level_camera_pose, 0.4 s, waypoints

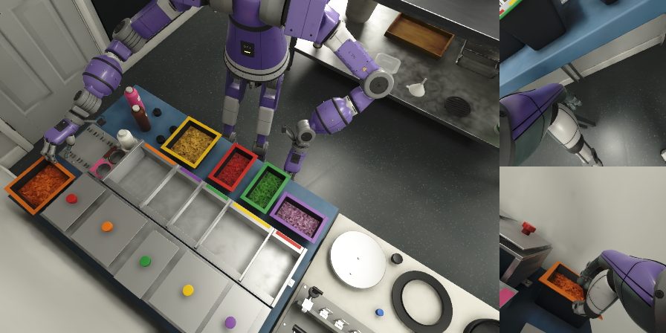R -645 946 502, -33 83 -45, -48 -56 -67, 30, tips 15 24 124, 23 69 126, 6 69 125, -10 40 66. L 207 1144 573, 8 97 23, 32 -25 92, 96, tips 15 12 123, 21 -106 124, 4 -106 125, -13 -107 122. Base. Camera 1894, 3 89 45, 100 -3 0
R339736375467583455452444433030t500500500i500500500m500500500r500500500 L552786393508597523532475592096t500500500i500500500m500500500r500500500 B500500500

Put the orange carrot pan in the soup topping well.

R336742372467583455451444433030
